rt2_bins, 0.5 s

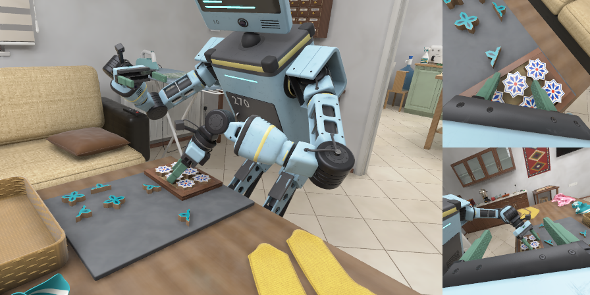R 506 -79 283, -8 99 -7, 100 7 -6, 110. L 529 115 44, 45 -42 -79, -68 -73 0, 66. Base. Camera 975 820 442, -62 -70 -35, -76 65 6

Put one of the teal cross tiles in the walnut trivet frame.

0 128 128 128 128 128 128 0 159 131 145 130 132 163 105 128 128 128
